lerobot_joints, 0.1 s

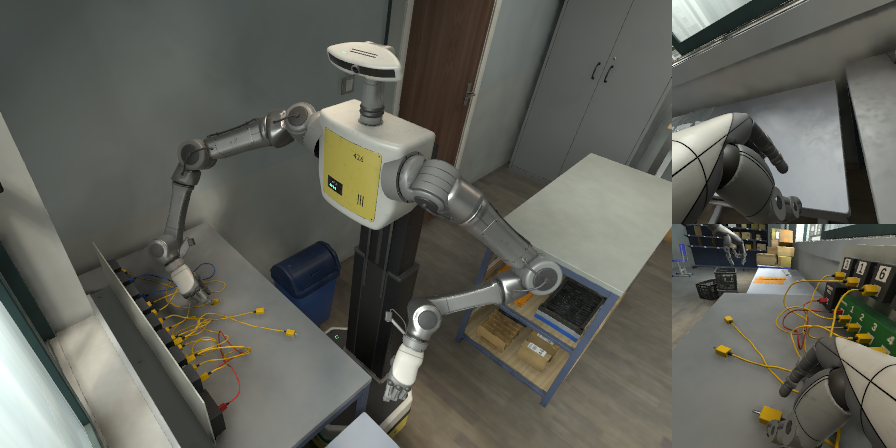R joints 50 56 -112 64 -8 50 80, 463 -312 41, -47 18 -86, 37 93 0, 17, tips 15 27 134, 17 75 135, 7 47 81, -11 44 71. L joints -37 47 -25 132 -15 -57 83, 299 368 117, 8 -15 -99, -87 -50 1, 18, tips 15 -27 135, 16 -75 135, 7 -47 80, -11 -43 71. Torso joints 917. Base. Camera 859 690 1146, -56 -56 -61, -73 68 4
{"right_j1.pos": 50.4, "right_j2.pos": 55.8, "right_j3.pos": -112.5, "right_j4.pos": 64.5, "right_j5.pos": -7.9, "right_j6.pos": 50.2, "right_j7.pos": 80.4, "right_grip.pos": 16, "right_thumb_x.pos": 14.8, "right_thumb_y.pos": 27.5, "right_thumb_z.pos": 134.0, "right_index_x.pos": 16.8, "right_index_y.pos": 74.7, "right_index_z.pos": 135.3, "right_middle_x.pos": 6.9, "right_middle_y.pos": 46.6, "right_middle_z.pos": 80.6, "right_ring_x.pos": -10.8, "right_ring_y.pos": 43.8, "right_ring_z.pos": 71.2, "left_j1.pos": -36.6, "left_j2.pos": 46.8, "left_j3.pos": -25.1, "left_j4.pos": 132.3, "left_j5.pos": -15.4, "left_j6.pos": -56.9, "left_j7.pos": 83.3, "left_grip.pos": 17, "left_thumb_x.pos": 14.6, "left_thumb_y.pos": -26.8, "left_thumb_z.pos": 134.5, "left_index_x.pos": 16.0, "left_index_y.pos": -74.5, "left_index_z.pos": 135.1, "left_middle_x.pos": 7.0, "left_middle_y.pos": -46.8, "left_middle_z.pos": 80.2, "left_ring_x.pos": -10.9, "left_ring_y.pos": -43.5, "left_ring_z.pos": 71.2, "t1.pos": 916.6, "forward.pos": 0.0, "left.pos": 0.0, "turn_left.pos": 0.0}

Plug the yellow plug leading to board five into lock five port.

{"right_j1.pos": 48.0, "right_j2.pos": 54.1, "right_j3.pos": -111.9, "right_j4.pos": 62.9, "right_j5.pos": -7.4, "right_j6.pos": 49.3, "right_j7.pos": 78.9, "right_grip.pos": 3, "right_thumb_x.pos": 15.2, "right_thumb_y.pos": 35.5, "right_thumb_z.pos": 132.5, "right_index_x.pos": 17.3, "right_index_y.pos": 67.3, "right_index_z.pos": 133.8, "right_middle_x.pos": 6.9, "right_middle_y.pos": 46.6, "right_middle_z.pos": 78.6, "right_ring_x.pos": -10.8, "right_ring_y.pos": 43.8, "right_ring_z.pos": 70.3, "left_j1.pos": -36.6, "left_j2.pos": 46.8, "left_j3.pos": -25.1, "left_j4.pos": 132.3, "left_j5.pos": -15.4, "left_j6.pos": -56.9, "left_j7.pos": 83.3, "left_grip.pos": 17, "left_thumb_x.pos": 14.9, "left_thumb_y.pos": -26.9, "left_thumb_z.pos": 134.6, "left_index_x.pos": 16.3, "left_index_y.pos": -73.8, "left_index_z.pos": 134.9, "left_middle_x.pos": 6.9, "left_middle_y.pos": -47.2, "left_middle_z.pos": 80.0, "left_ring_x.pos": -10.9, "left_ring_y.pos": -43.5, "left_ring_z.pos": 70.7, "t1.pos": 916.6, "forward.pos": 0.0, "left.pos": 0.0, "turn_left.pos": 0.0}
